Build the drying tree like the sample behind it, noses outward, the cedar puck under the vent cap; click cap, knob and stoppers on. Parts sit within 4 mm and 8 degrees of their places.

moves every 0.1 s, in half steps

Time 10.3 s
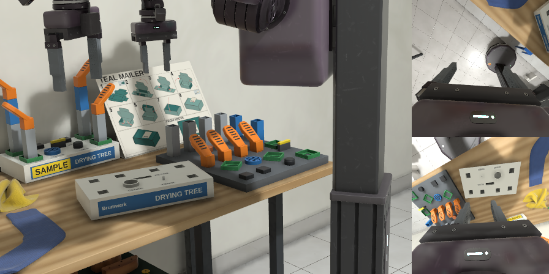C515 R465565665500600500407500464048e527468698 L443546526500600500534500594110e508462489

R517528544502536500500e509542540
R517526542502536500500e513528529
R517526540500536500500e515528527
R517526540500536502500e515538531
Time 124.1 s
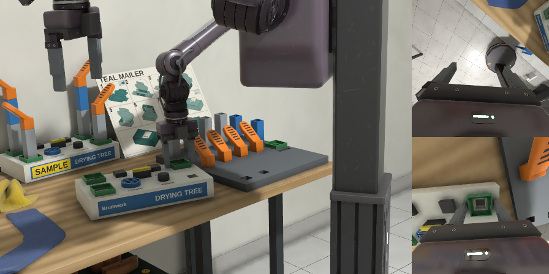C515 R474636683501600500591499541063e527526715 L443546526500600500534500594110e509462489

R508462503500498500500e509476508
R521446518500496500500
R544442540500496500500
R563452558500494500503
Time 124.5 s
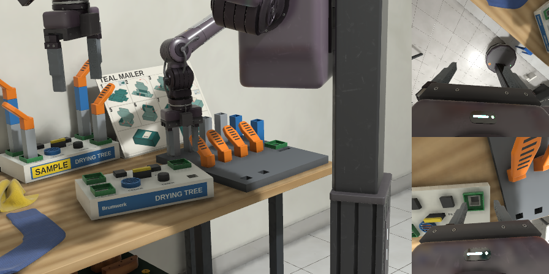C515 R479626687500600500590499543062e536520719 L443546526500600500534500594110e509462489

R572472566500492500500
R575488570500492500500
R575496570500494500500
R577500571500494500500
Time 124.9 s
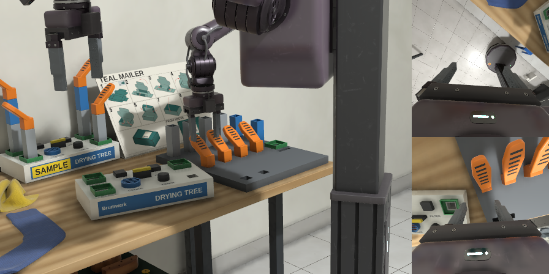C515 R495622702500600500588500548065e557518722 L443546527500600500534500594110e509462489

R575504570500492500500
R575506570500492500500
R577506569500492500500
R577506569500492500500
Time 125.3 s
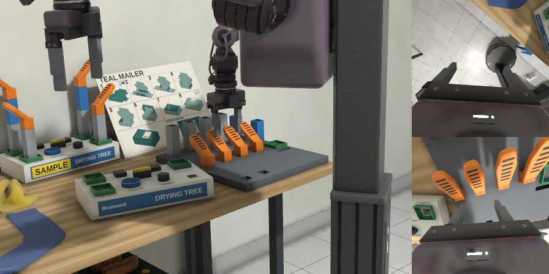C515 R512623718500600500585500553065e577517720 L443546527500600500534500594110e509462489

R575506570500492498500
R573506570500492498500
R573506568502492500500e547504478
R575508568502492500500e542506479
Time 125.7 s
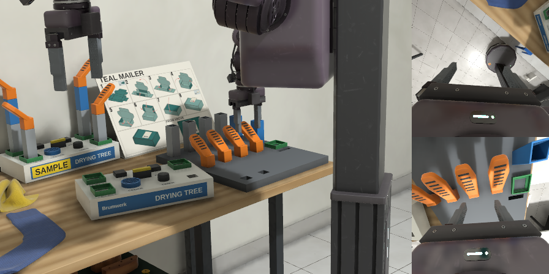C515 R529625734500600500581500558065e589517716 L443546527500600500534500594110e508462489

R575510568500492500500
R573518568500492500500
R572530566500494500500
R558538553502494500500
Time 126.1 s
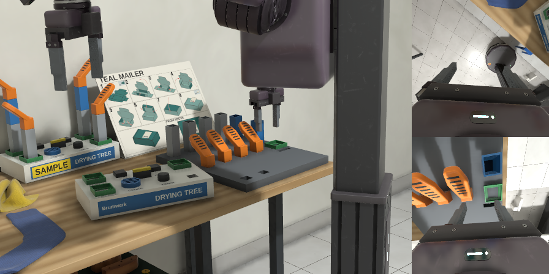C515 R543628748500600499578500562065e593517714 L443546527500600500534500594110e508462489

R538542535
R521538518500498500500
R509528506500498500500
R502514498
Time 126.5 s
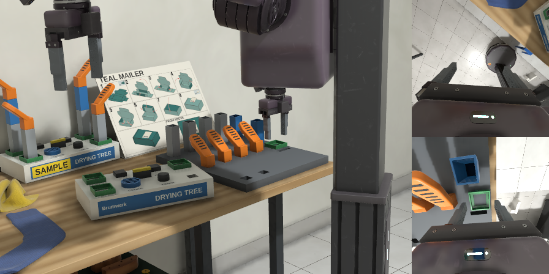C515 R550637755500600499577500564065e589517716 L443546527500600500534500594110e508462489

R502504498
hold
R501498496
hold
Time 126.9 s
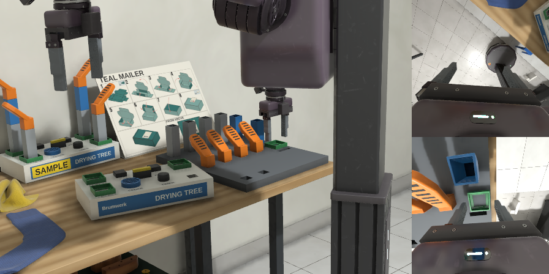C515 R551639755500600500576500565065e588517716 L443546527500600500534500594110e508462489

R500498498
hold
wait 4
R499498496
hold
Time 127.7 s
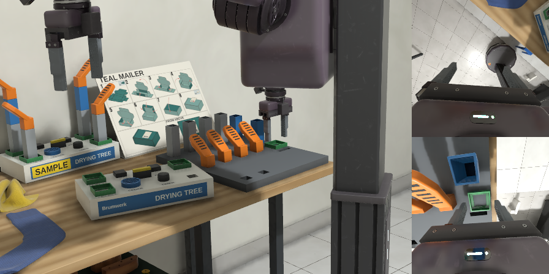C515 R550639755500600500576500564065e588517716 L443546527500600500534500594110e508462489

hold
hold
R500510498
R499522496
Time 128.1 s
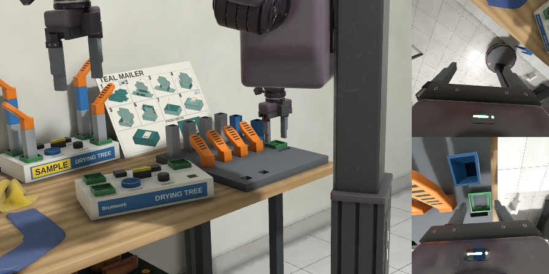C515 R550641755500600500577500564065e587518716 L443546527500600500534500594110e508462489

R499524496
R500520498
R502512498
hold
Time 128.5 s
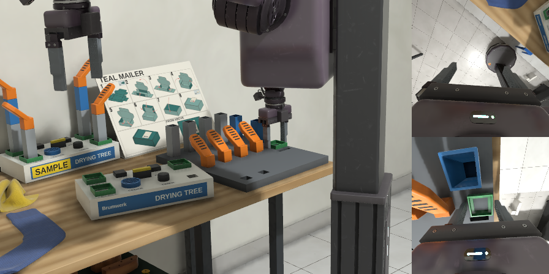C515 R550645754500600500576500564065e583518718 L443546527500600500534500594110e508462489

hold
R501496496500500500496
hold
R500498498
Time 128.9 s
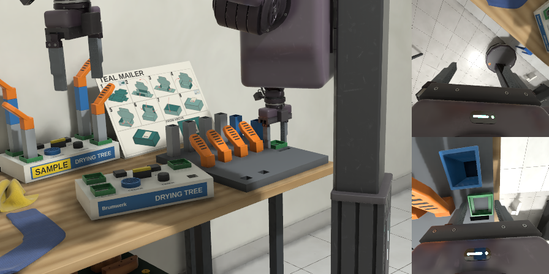C515 R550645754500600500576500564065e584518718 L443546527500600500534500594110e508462489

hold
R502498498502500500496
hold
R502498498500500500496
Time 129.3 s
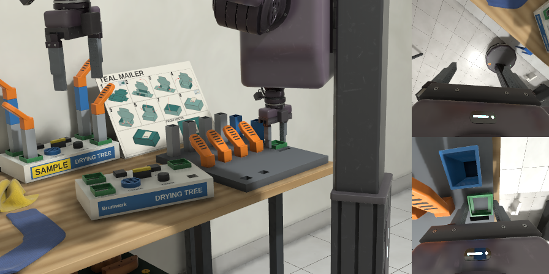C515 R550645754500600500576500565054e584518718 L443546527500600500534500594110e508462489

hold
R500498498500500500496
hold
R500494498500500500496
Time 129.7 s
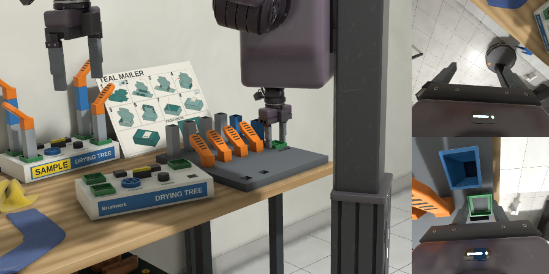C515 R550645754500600500576500564053e584518718 L443546527500600500534500594110e508462489

R500472498
R499446496500500500505e534486490
R493422482500502500500e548480480
R482412466500504500500
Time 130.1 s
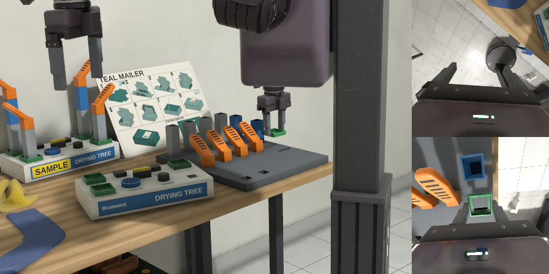C515 R549631752500600500577500564053e591516715 L443546527500600500534500594110e508462489

R465424445500506500500
R450446426500506500500
R442466416500506500500
R439478410498506500500
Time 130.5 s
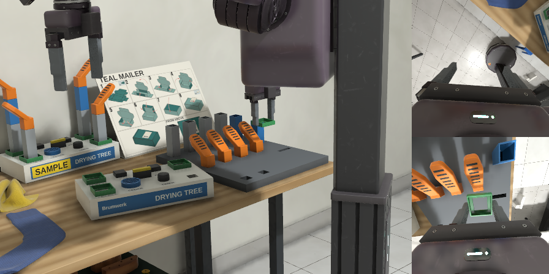C515 R537621736500600501580500560053e597514712 L443546527500600500534500594110e508462489

R439488408498508500500
R441494408500508500500
R441498408500508500500
R441500410498508500500
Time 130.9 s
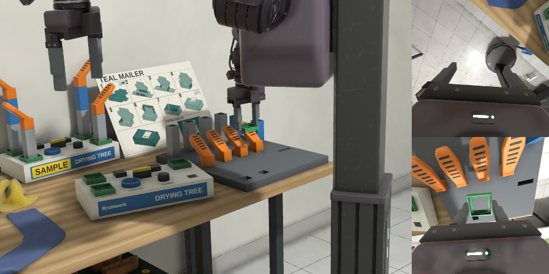C515 R524620716501600500584499555053e590515715 L443546527500600500534500594110e508462489

R439500410498508500500
R439500408500508500500
R441500410500508500500
R441500410500508502500
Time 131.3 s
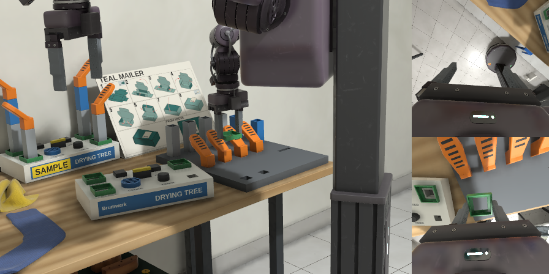C515 R510620696501600500587499550053e573518721 L443546527500600500534500594110e508462489

R441500410500506502500e399516510
R443502411500506500500e387512504
R441502410500508500500
R441508410500508500500
